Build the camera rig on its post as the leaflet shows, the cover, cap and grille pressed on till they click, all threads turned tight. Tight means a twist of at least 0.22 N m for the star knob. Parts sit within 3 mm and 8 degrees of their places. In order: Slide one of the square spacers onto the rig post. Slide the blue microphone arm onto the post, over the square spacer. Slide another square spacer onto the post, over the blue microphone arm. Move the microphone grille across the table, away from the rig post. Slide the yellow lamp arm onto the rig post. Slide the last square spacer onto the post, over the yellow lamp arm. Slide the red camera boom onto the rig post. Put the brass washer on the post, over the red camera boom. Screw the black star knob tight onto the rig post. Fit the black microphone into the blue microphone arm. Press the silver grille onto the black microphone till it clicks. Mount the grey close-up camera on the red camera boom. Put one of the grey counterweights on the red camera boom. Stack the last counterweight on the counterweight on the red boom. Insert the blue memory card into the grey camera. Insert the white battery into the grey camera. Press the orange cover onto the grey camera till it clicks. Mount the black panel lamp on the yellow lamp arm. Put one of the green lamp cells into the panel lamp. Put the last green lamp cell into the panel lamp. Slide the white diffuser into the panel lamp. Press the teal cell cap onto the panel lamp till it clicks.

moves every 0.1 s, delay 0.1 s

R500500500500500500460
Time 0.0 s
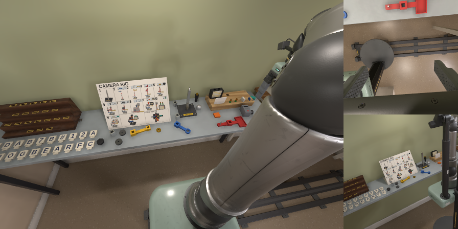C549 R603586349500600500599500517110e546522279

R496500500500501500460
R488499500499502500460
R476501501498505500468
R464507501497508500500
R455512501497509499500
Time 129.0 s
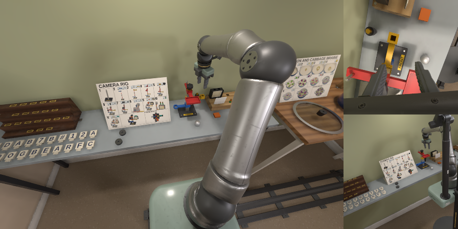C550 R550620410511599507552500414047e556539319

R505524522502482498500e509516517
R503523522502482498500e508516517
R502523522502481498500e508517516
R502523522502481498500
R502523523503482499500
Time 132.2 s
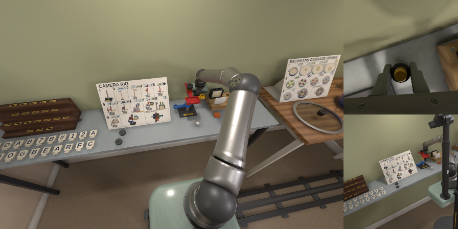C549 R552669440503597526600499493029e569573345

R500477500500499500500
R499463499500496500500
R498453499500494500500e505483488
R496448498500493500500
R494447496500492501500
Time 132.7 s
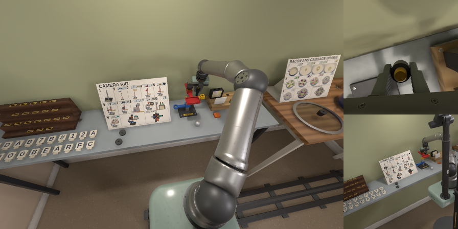C549 R552651440501597526600499499029e570567341

R490447493500492500500
R487447491500492500500
R483450489500492500500
R480453486499493500500e495482486
R474457482499493500500
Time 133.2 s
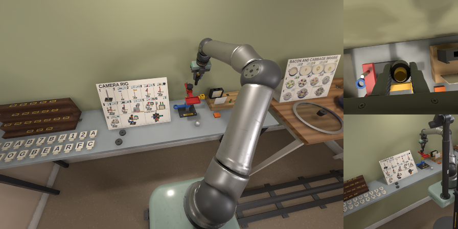C549 R544623435497596526599499515029e568555333

R469463478500492500500
R463474474500492500500
R460487472500493500500
R460504473500495500500
R463519474e493492491
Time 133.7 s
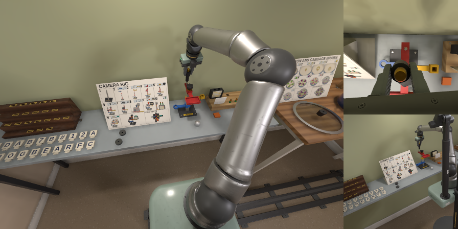C549 R525609421494596526596499528029e563544323

R470534479e496498498
R477543483
R483549488
R489551492
R494550496
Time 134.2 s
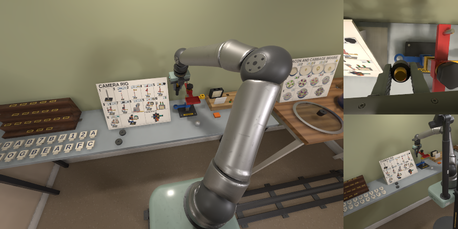C549 R512630411493597525596499529029e559542323

R498545498
R500536500e502513514
R500526500
R501513499
R500503500
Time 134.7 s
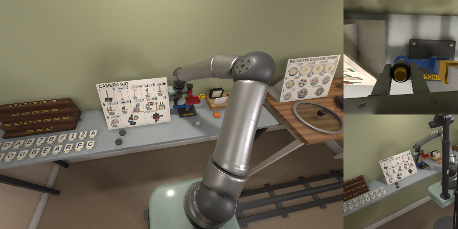C550 R511651411493597525596499529029e559549330

hold
hold
hold
R500502500
R501504500499500500500
R501505500
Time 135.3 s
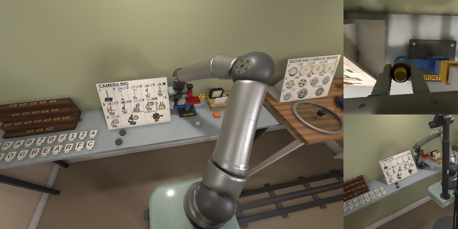C549 R511651411493597525596499529029e558549331

R501505500
R500505500
R500505500
R500505500
R500505500
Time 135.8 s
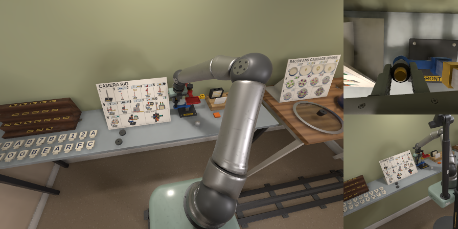C549 R511654411493597524596500529029e558551332

R500505500
R500504500
R500504500
R500505500
R500505500
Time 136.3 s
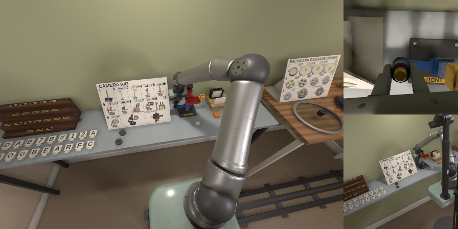C549 R511657411493597524596500529029e558551333

R500505500
R500505500
R500505500
R500505500
R500505500
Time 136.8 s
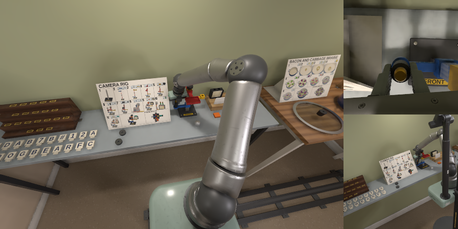C549 R511660411493597524596500529029e558553335

R500505500
R500505500
R500505500
R500504500
hold
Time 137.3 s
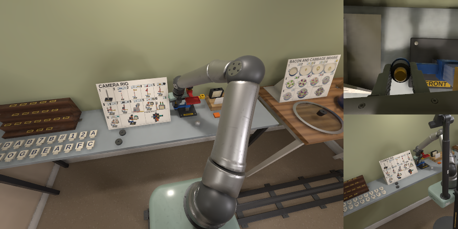C549 R511663411493597524596500529029e557554336

R500501500
hold
hold
R500500500500500500510
R500500500500500500508
hold
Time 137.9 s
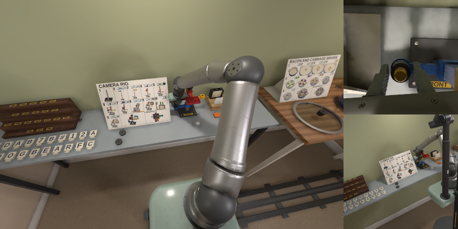C549 R511663411493597525596500529039e557554336

hold
R500495500
R500485500
R500475500
R500468500e505489488
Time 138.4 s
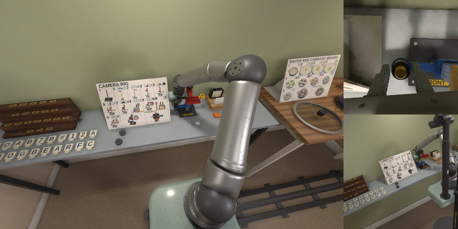C550 R511659411493597525596499529037e557553335

R500465500e505488487
R501464500e503488486
R501461497500500500517e502486483
R503456493500501500500e502482478
R506456484e502478472
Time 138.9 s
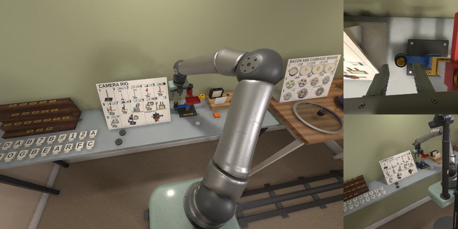C550 R511638410493597525596499529053e559545327

R511464473500502500500e503475464
R517475463
R522486457500501500500
R525498455499502500500
R527509455
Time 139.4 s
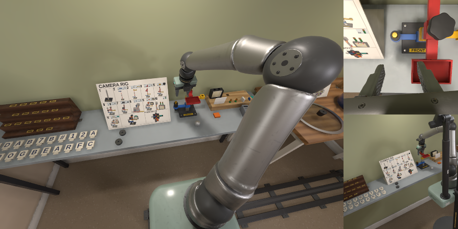C549 R520624392494596526597499526054e560532305

R528519460499502500500e498488465
R529527465
R529534474500501501500
R528540483500502500500
R526544494500502500500
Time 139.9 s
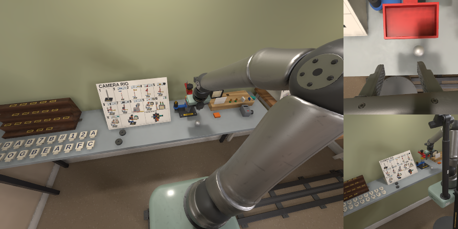C549 R536637373494597526597500522054e560526289

R522547505
R519546513500502500500
R514543520e513523542
R510536520500501499500
R507527515500501499500
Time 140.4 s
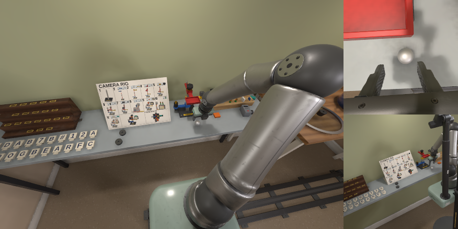C550 R546662378495597525598500520054e569535306

R502516509
R501506504500501500500
hold
hold
R500500500
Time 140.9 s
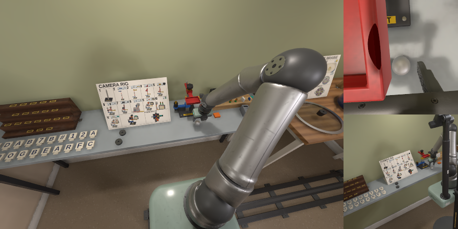C549 R548668382495597525598500519054e569540315

R500504500
R500511500
R500517500
R500520500
R500518500
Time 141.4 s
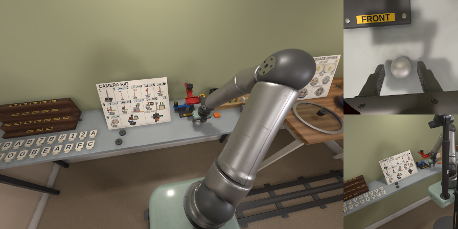C549 R548674382495597525598500519054e568542318

R500513500
R500507500
hold
hold
hold
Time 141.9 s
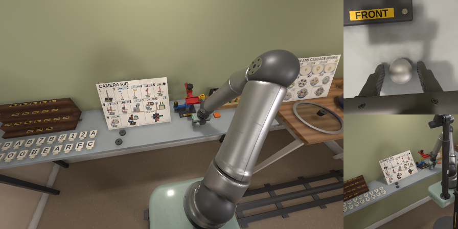C549 R548679382495597525598500519054e565544323

R500500500500500500460
R500500500500500500460
R500500499500500500460
R500500499500500500490
R500500500500500500490
R500500501500500500490
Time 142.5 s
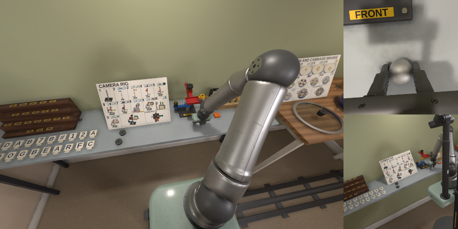C549 R548679382495597525598500518036e565544323

hold
hold
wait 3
R500490499
R500478498
R498467492
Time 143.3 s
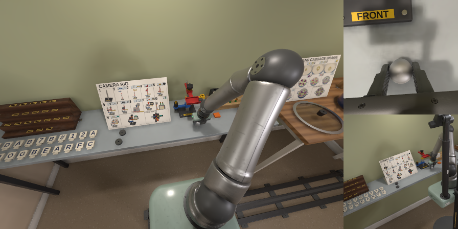C550 R548676381496597525598500518036e566543321

R495460486
R491454482500499500500e502477456
R488452481
R484452485
R479452491
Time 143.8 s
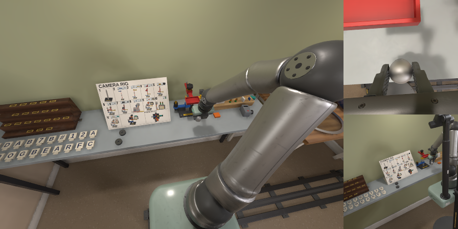C549 R543651373496597526598499519036e566532300

R476453502499499501500
R473456512500498501500e488493487
R471462523e495499503
R470469532e501505519
R470479540500499500500
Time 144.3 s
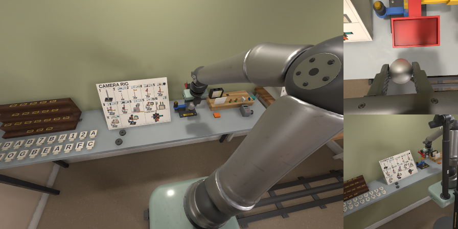C549 R529628379495597526598500521036e558526289

R472488544500499500500
R474499546
R476509546
R480522541501499500500
R485533534e499528542
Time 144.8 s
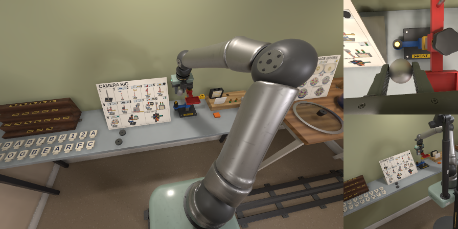C550 R514627403495597525598500522036e559535312

R492540522
R497542511
R499536503500499500500
R500527500
R501514499
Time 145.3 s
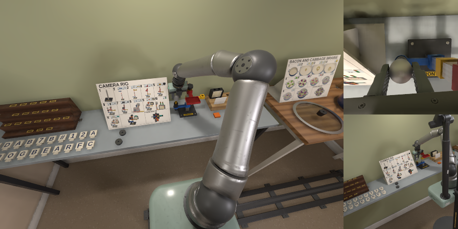C550 R511647411494597524597500523036e558547329

hold
hold
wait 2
R500502500
R500504500
R500505500501500500500
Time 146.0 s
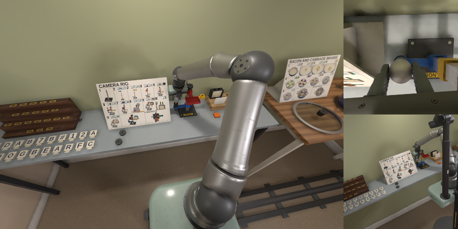C549 R511649411494597525597500523036e557548331

R500505500
R500505500
R500505500
R500504500
R500504500
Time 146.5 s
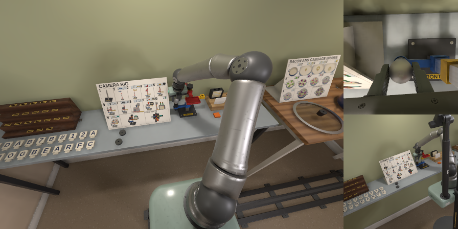C550 R511652411494597525597500523036e557549331

R500505500
R499505500
R499505500
R500504500
R501503500
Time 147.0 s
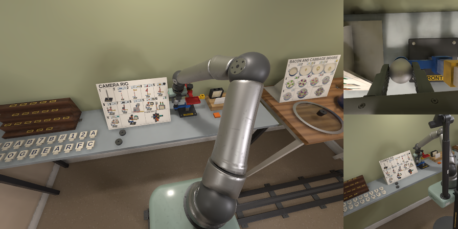C549 R511655411494597526597500523036e557550332

hold
hold
R501504500
R500507500
R500509500
R501511500
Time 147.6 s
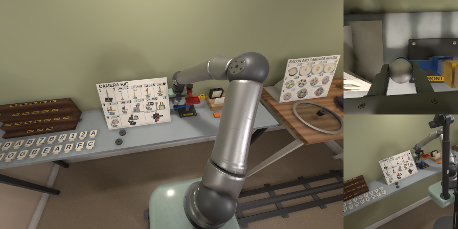C549 R511655412494596526597499523036e556550333

R501512500
hold
hold
hold
R500504500e504504502
R500499500499500500510
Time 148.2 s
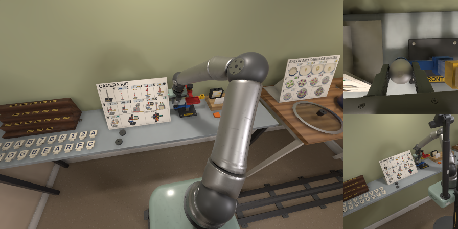C549 R511656412494596526597499523036e556550333

R500498500499500500509
hold
hold
R500498500
R500491500
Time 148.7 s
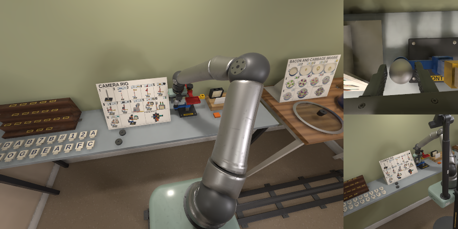C550 R511655411494597525597500523045e557550333

R500484500
R500480500
R501479500
R500478500
R500478500
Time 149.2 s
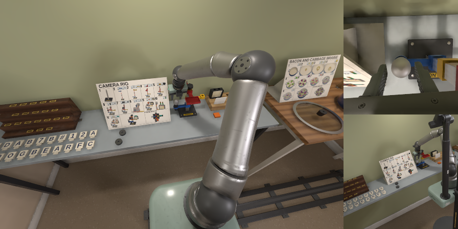C550 R511647411494597525597500523045e557547329

R500475500499498499500
R501471499498496498500e503495493
R502468498497495497500e503495493
R504466497497494496500e501494492
R507465495497493496500
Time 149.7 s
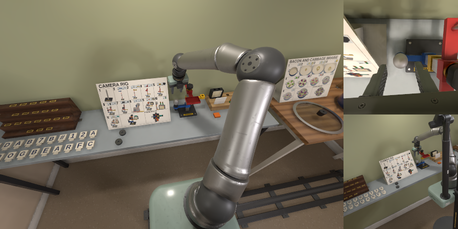C550 R511632411496597523596498528045e558544325

R511466493497492496540
R518473490496492497500
R527482488496492497500
R538494487496491497500
R545504485495489497500e522499486
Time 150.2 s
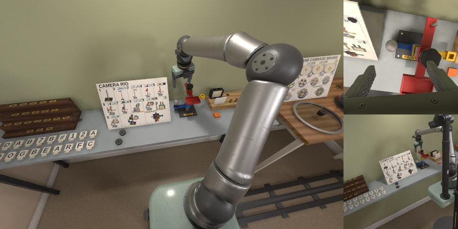C550 R520615406500599516590493542085e561539318

R549512487495488497500e526503489
R550517489495488498500e526505492
R549518492496488498500e525508494
R550518494496488498500
R551518495496488499500
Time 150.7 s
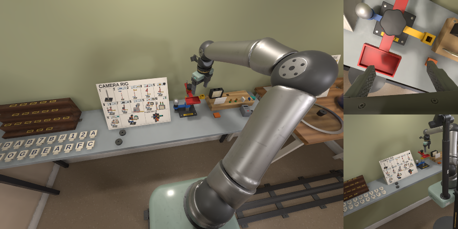C549 R547622400502600508578494562085e574541312

R551518496496488500500
R550518497497488500500
R550518498497488500500e528518498
R550518498498487500500e528521499
R550519500498487500500e525521499
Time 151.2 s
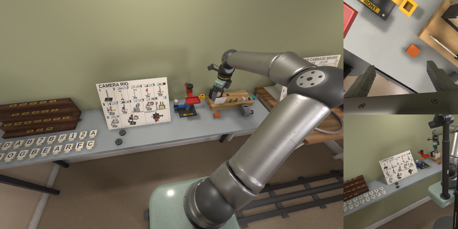C549 R575632398501600502561498579085e589549311

R549518501498487500500e523522501
R550518502499487501500e522523501
R551518502499488501500e521525501
R550518504500488500500e519527504
R549519506500487500500e516528506
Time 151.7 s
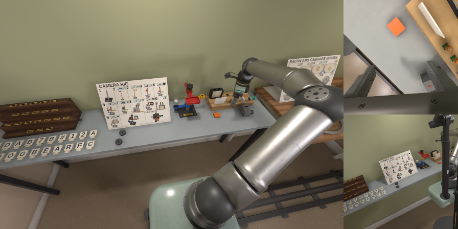C549 R603642398499600499539502592085e602562311

R549519508500487500500e514530509
R548519512501487500500e511533513
R546521514501487499500e507535517
R539526516501488499500
R530529517501489499500
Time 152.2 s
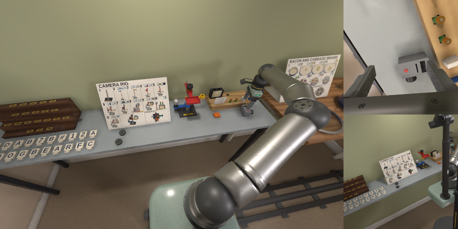C549 R630652403499600499515502599085e609580317

R517527512501491499500
R506522506501494499500
R501513503501497499500
hold
R500500500
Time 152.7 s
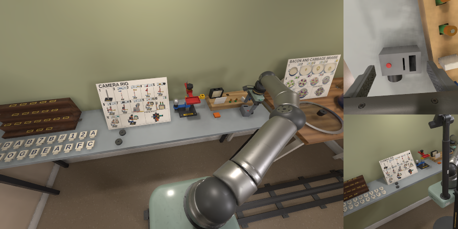C550 R638665408499600500501500600085e608593324

hold
R500501500
R500506500
R500512499
R500516499
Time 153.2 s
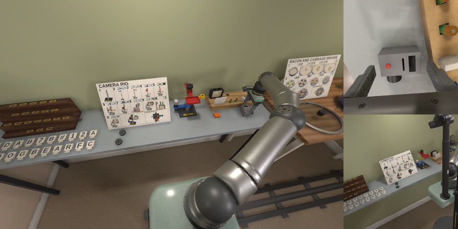C549 R639666408500600500501500600085e609593324

R500517500
R500514500
R500510500
R500505500
hold
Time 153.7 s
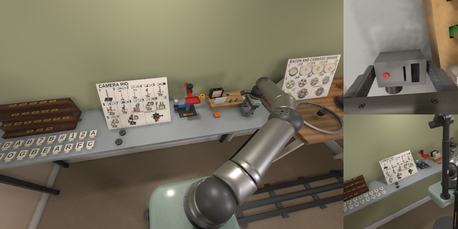C549 R638674408500600500501500600085e609596325

hold
R500500500500500500460
R500500500500500500460
R500500500500500500460
R500500500500500500490
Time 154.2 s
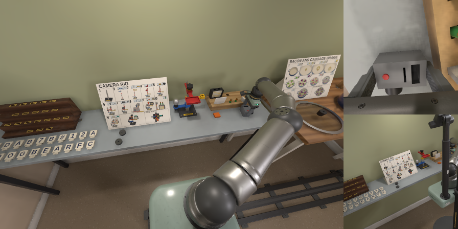C549 R638675408500600500501500600075e609597325

R500500500500500500490
R500500500500500500490
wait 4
R500489500
R498477500500502500500
R491464498500508500500e499478491
R483456497500514500500e498470489
R472455496500517500500e495464488
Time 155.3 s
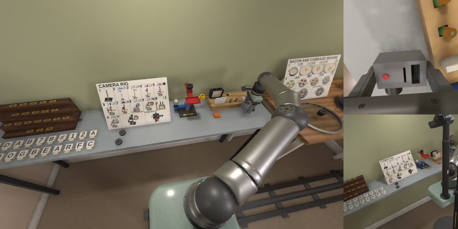C550 R636663408500600500509500600075e609591323

R463460495500518500500
R458465493500518500500
R454468493499518500500
R452471493499518501500
R450474493500518501500e484470491
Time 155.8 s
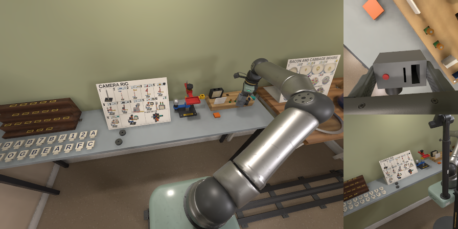C550 R614643404501600500543500590075e604570316

R450476493500518500500e482472492
R449477493500518500500e479472494
R448478493500518501500e477473495
R448480492500518501500e476475496
R447482493500518500500e475477497
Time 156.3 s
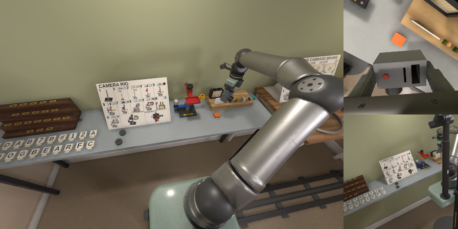C549 R586630400500600500571500570075e593554312

R447483493500518500500
R448484492500518501500
R447486492499518501500
R446488492499517500500
R447490492500517500500e475488500
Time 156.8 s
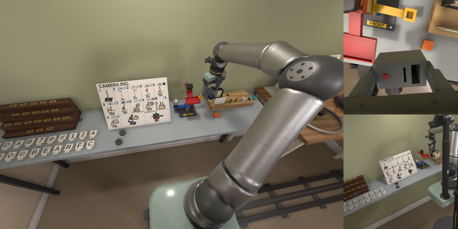C550 R556622396500600500591500541075e578542310

R453494493500516500500
R461500494500513501500
R475506497500509501500
R489510498500504500500
R497508500500501500500
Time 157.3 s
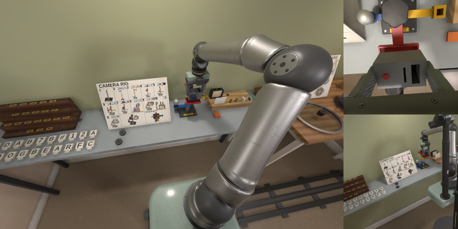C549 R536622393500600500598500519075e567537311

hold
hold
hold
hold
R500501500
R500504501499501500500
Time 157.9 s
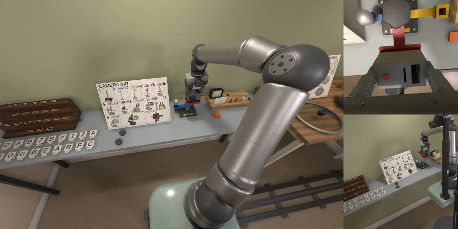C549 R535624393500600500598500518075e566537312

R500505501
R500505501
R500505500
R500505500
R500505500
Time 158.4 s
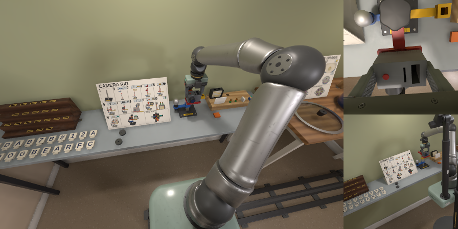C550 R535627393500600499598500517075e567539314

R500504500
R500503500
hold
hold
R500501500499500500510
